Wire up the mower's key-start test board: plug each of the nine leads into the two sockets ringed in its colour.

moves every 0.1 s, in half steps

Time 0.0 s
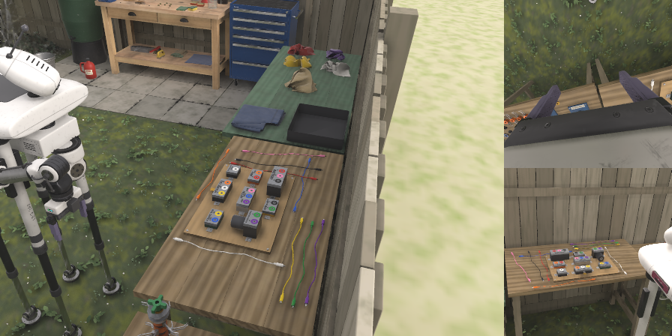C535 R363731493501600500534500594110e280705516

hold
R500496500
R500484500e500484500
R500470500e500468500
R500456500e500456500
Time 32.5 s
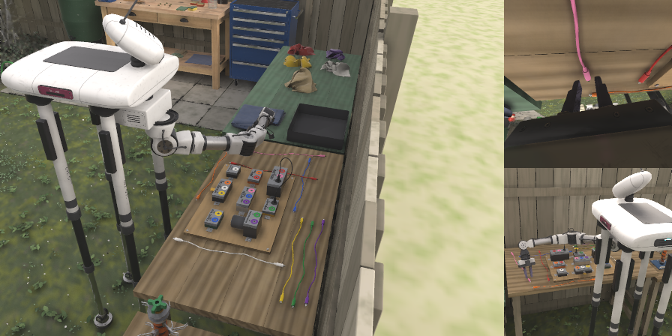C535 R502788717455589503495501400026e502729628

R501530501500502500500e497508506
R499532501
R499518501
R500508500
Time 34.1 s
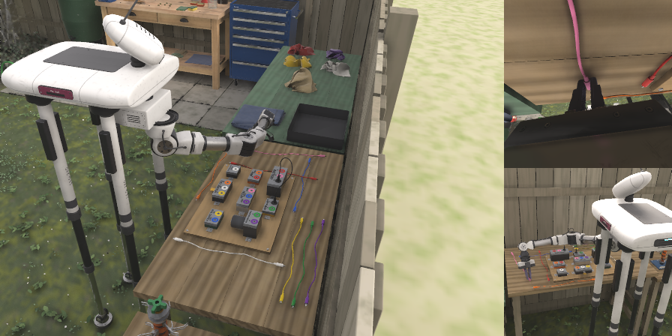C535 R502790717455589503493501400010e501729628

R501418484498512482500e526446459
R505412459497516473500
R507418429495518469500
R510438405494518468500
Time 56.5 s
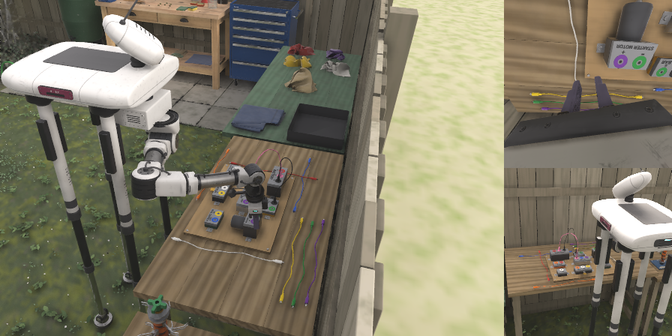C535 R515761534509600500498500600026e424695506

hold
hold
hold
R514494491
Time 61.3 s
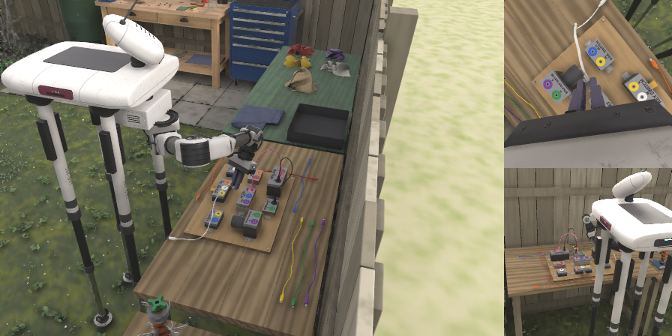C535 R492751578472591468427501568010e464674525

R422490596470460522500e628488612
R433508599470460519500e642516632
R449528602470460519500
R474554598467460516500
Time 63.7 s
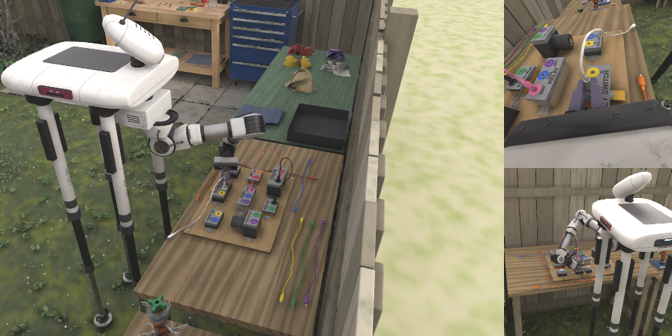C535 R480777619499544410400501501010e509695607

R500526500
hold
hold
R500508500e498490496
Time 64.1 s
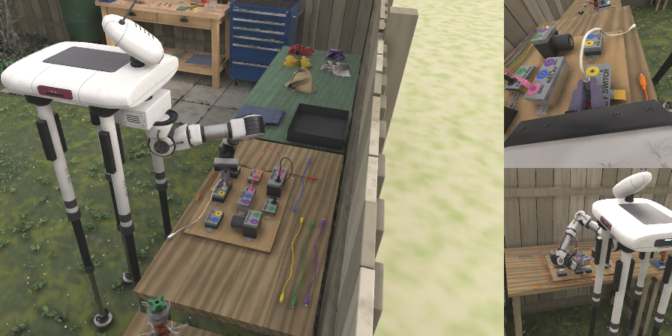C535 R480778619499543410400501501010e509697607

R500498500
R500496500
hold
hold
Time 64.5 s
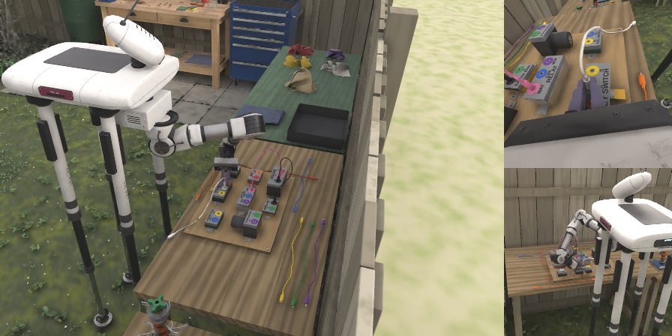C535 R480778619499546411400500501010e509694606

R500496500497500500516
hold
hold
hold
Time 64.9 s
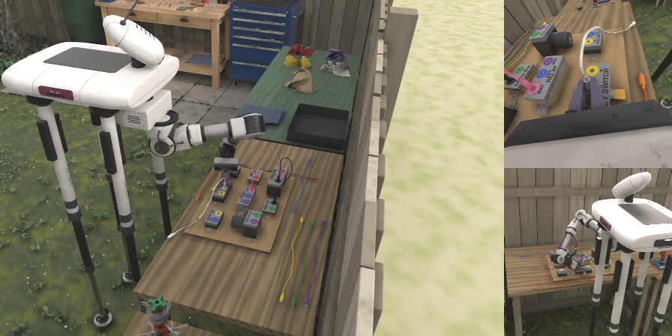C535 R480778619499546411400500501011e509695606

hold
R499500501500500500500
R499500504503500500500
R500492518508500500500
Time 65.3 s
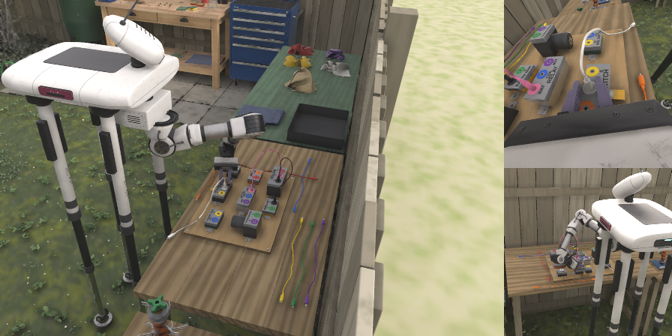C535 R480778619499545411400500501026e508694606

R502484534517500499500
R501478544527500500500
R501476544533500500500
R500474530541500499500e491452447
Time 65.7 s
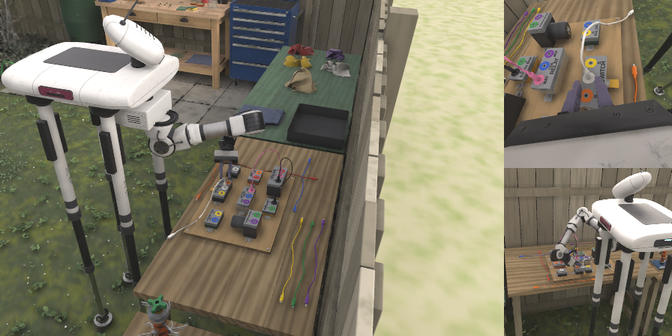C535 R480774627499560420400500501026e508689603

R501470514544500499500e487444421
R500464503531500498500e486450431
R500454500514500499500e485460460
R500436500506492500500e481452473
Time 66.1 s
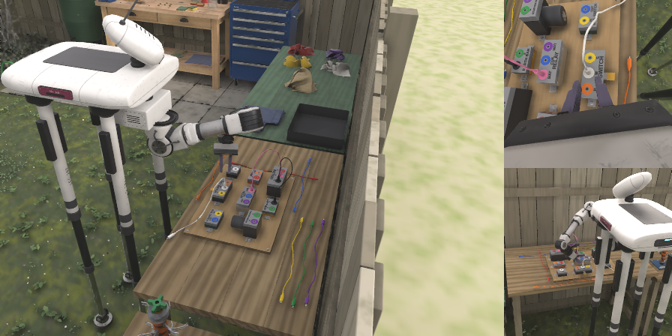C535 R480766628500576435400501501026e505679591

R500420500507484501500
R499424499510480501500e481466459
R501438499510480501500e490494457
R503448500509480502500e492498461
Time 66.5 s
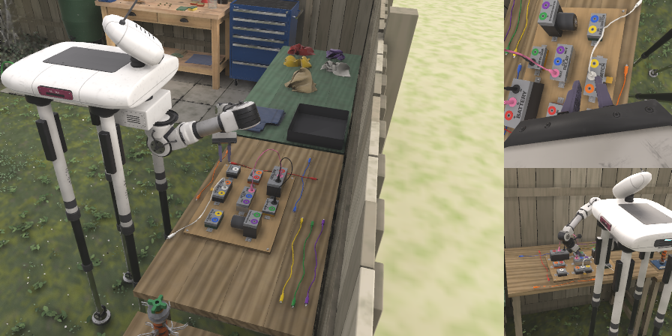C535 R480751628508580440401501488026e502672583

R503452500509480502500
R500468500
hold
R500500500500500500500
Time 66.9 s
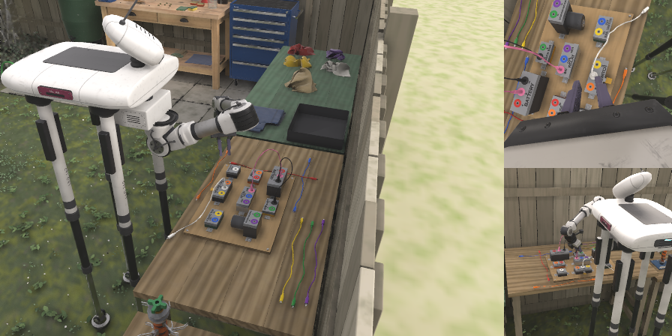C535 R480745628512582445402500480026e500670578

hold
hold
B496497500
B490491500
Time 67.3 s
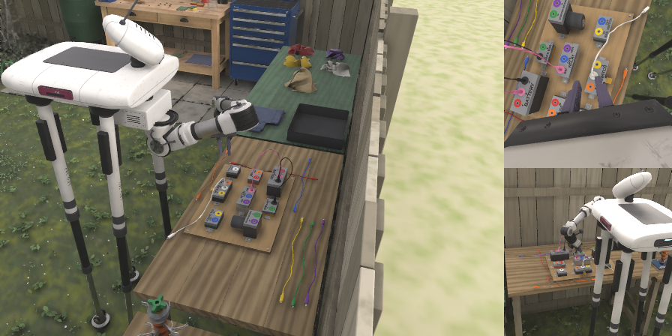C535 R479745628512582445402500479026e499670578

B483484500
B476477499
B469471499
B463466499
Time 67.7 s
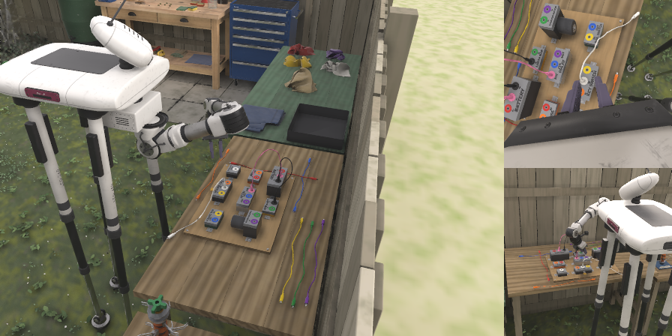C535 R471745624512582445402500480026e488670572

B459462499
B455459499
B453457499
B452456498
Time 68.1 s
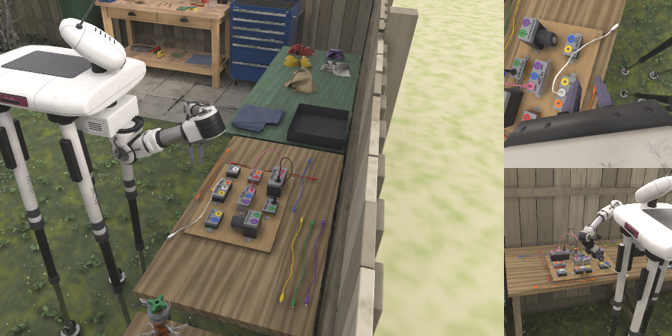C535 R447745611512582445402500480026e467670561

B453457498
B455458499
B457461499
B461464499
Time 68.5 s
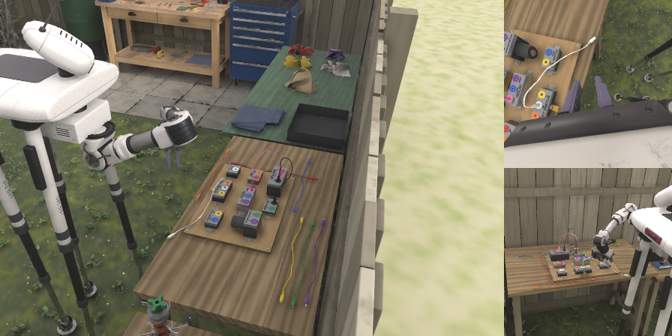C535 R427745601512582445402501480026e444670549

B466468499
B472473499
B478480499
B485487500
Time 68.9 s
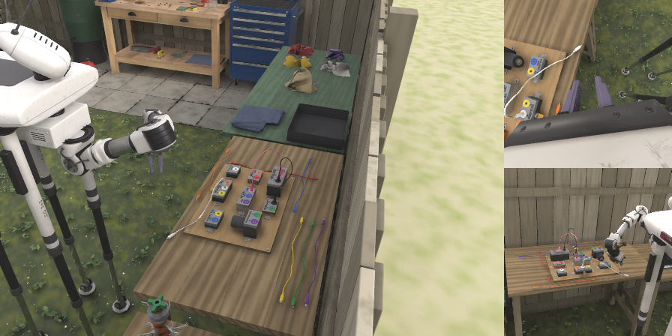C535 R410745592512582445402501481026e429670541

B492493500
hold
hold
hold
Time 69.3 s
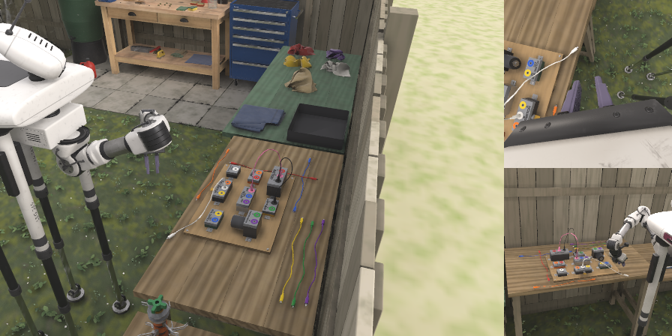C535 R407745590511582445402501481026e427670540

hold
hold
R515494498
R535488494501498501500
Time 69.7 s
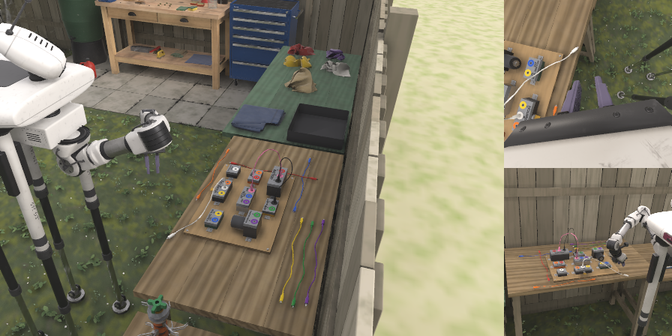C535 R408744590511582445402501481026e427670539

R562488488504490501500
R578494484510480504500
R578498479517468505500e477518421
R565500469520456507500e466520400
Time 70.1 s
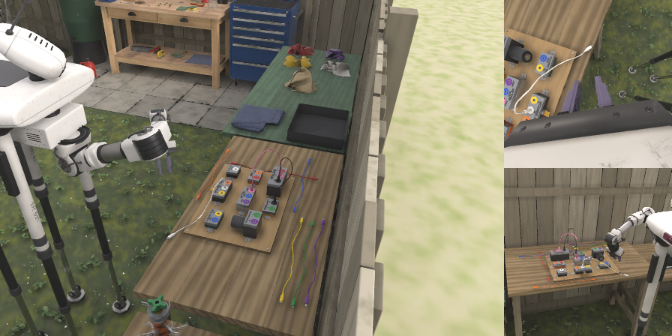C535 R422743587516586452405500469026e424673527

R547500456523448510500
R534500447525444511500
R522500439524444516500
R512500436524442518500
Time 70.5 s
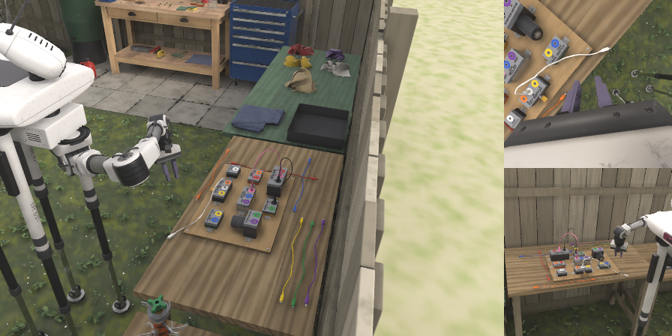C535 R430743579522593471420500440026e412682502

R505502435521442521500
R498504434517442523500
R495510437514444523500e415566430
R495520439513444525500e428562449
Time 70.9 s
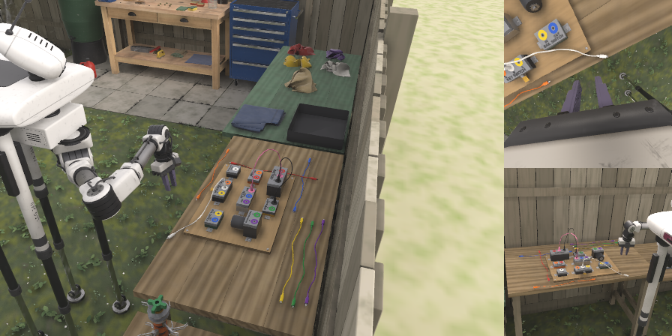C535 R431744563512599494454500411026e394697482

R494534447510442528500e450558469
R494546452506442529500e465532479
R495554461503442530500e484510491
R495558469500442530500e507510504
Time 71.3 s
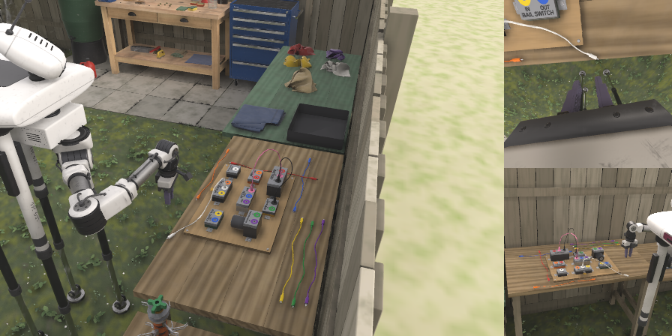C535 R430752553493600500493500400026e386705477

R496562480497442530500e528496514
R498566485496442529500e539486522
R499564489493444529500e553492531
R497566495490444529500e563494538
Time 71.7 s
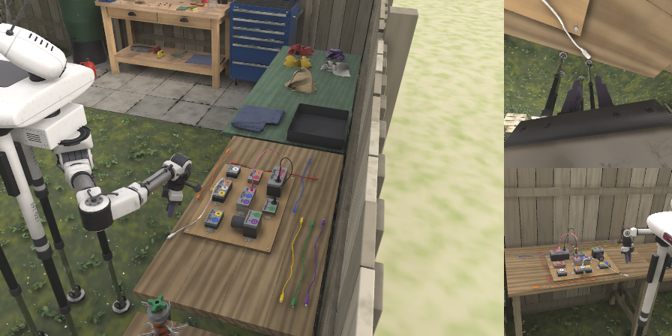C535 R429765550474596491533500406026e393704480

R500566497489446525500e566486543
R501564499487452521500e562492542
R499568499488462516500e552518538
R500566500491472510500e538526529
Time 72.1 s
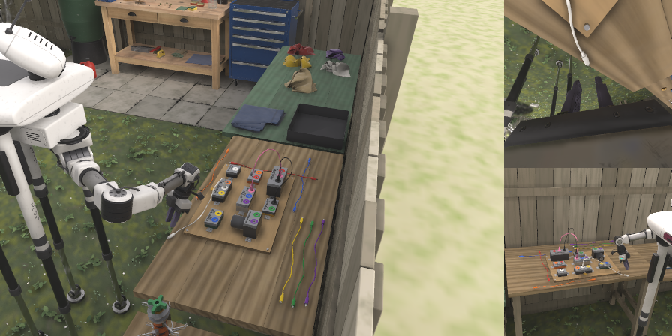C535 R429777549466590474560500420026e405704489

R501554499496484504500
R500538500499494501500
R500522500
hold
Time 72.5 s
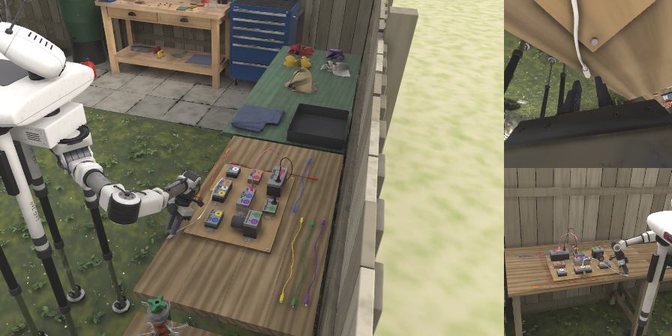C535 R429787549465588468568500426026e408709492

hold
hold
hold
R501514501
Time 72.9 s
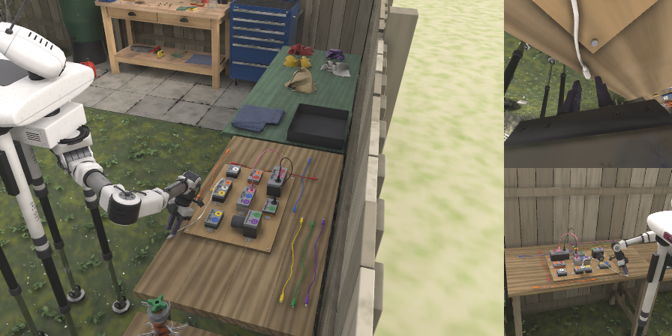C535 R429788549465588468568500426026e408709492

R503528503
R501530501500498500500
R500520500499498499474
R500510500
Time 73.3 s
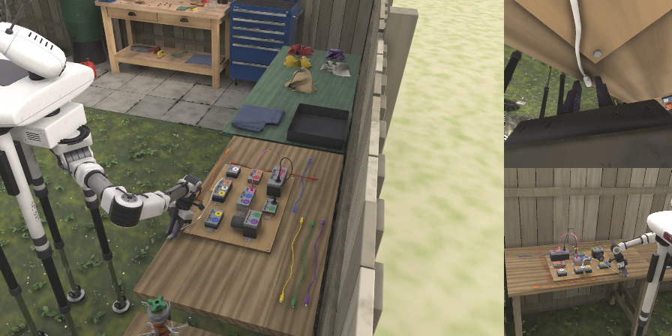C535 R430793549465588467568500427026e409712493

R500504500501500499500
hold
hold
hold
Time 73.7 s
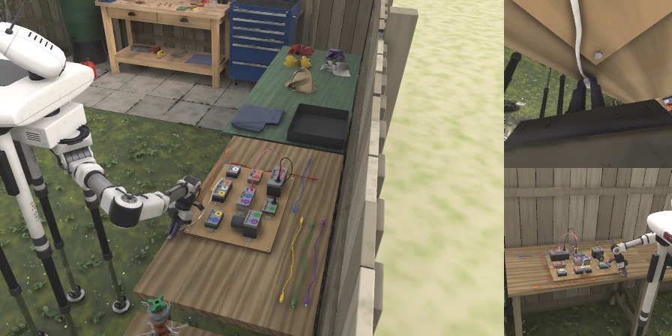C535 R430793549466588468568499427010e409712493

R500496500
R500480500
R501460501500502500500
R506436508504508496500
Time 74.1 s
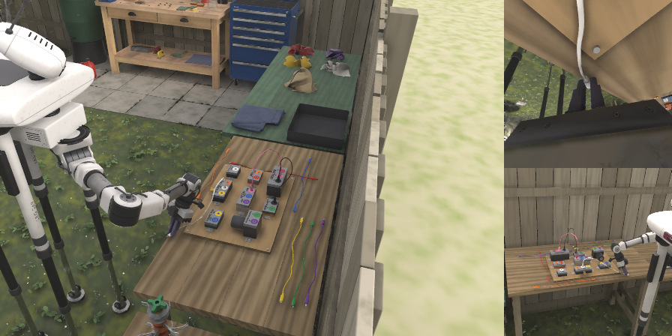C535 R430789549466589468568499427010e408710492

R510422519509516490500
R524420545516528479500e487462491
R541430574518536473500e500470500
R555450595520538469500e519488517
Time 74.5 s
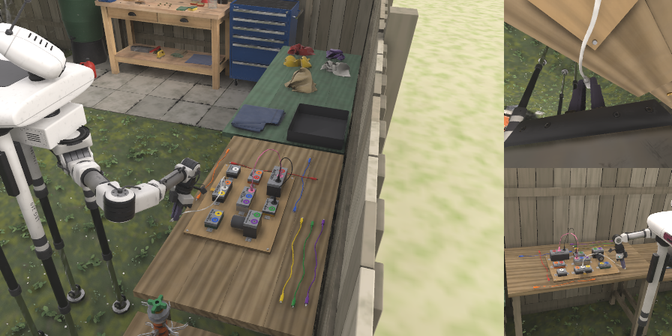C535 R434774558474595482554499416010e406703490

R561470603518538468500e531500528
R563488607515540465500e542506540
R563498610512540465500e548508548
R564502611511540464500e551502557
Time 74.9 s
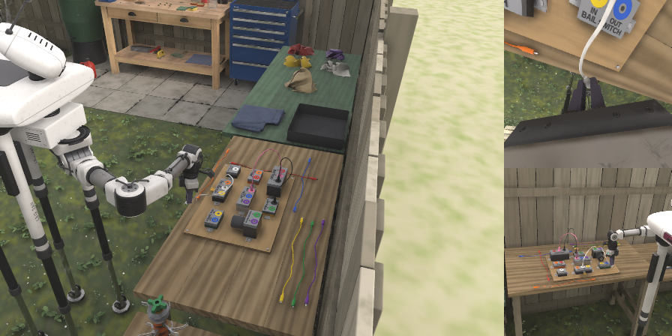C535 R446770580493600497529499404010e414704498

R566502610509540463500e553496566
R566502610505540461500
R566500610502538462500
R566502610499538462500
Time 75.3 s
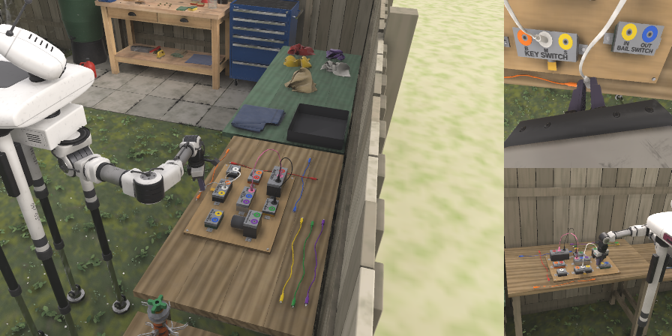C535 R459770602518598500501500400010e426703515

R566502607496540462500
R566502607494540462500e551492642
R566500607492540461500e542492658
R564500608489540461500e528496667
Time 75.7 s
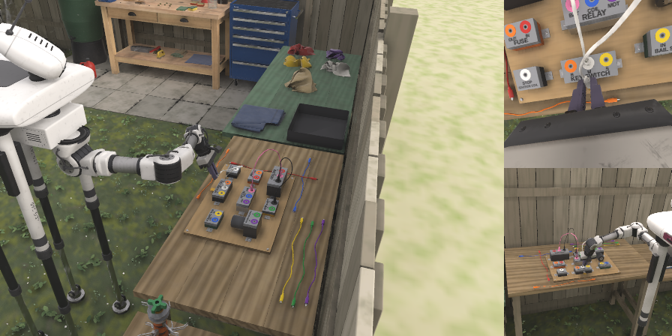C535 R472769624541590489473500404010e436702542

R564502608485540463500
R567502608482538466500
R565500604481538467500
R552504586480538469500
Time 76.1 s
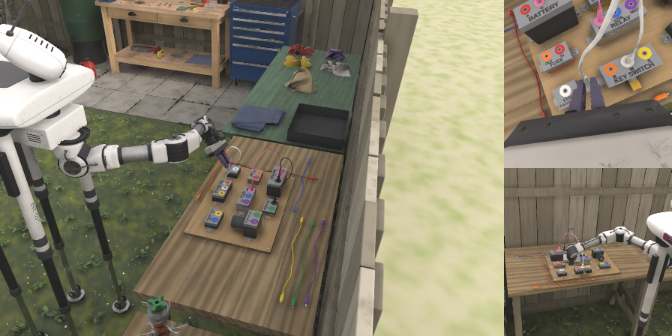C535 R484770646554577467448500415010e435706579

R539504567478536470500
R528506547480530474500
R520508531483524480500
R511506515488514487500
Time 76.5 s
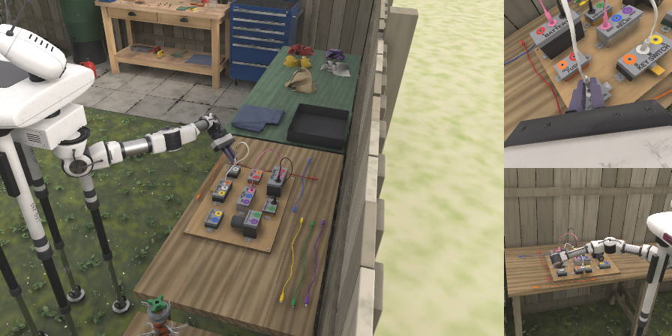C535 R490771658556562446430501429010e422715608

hold
R503500497
hold
hold
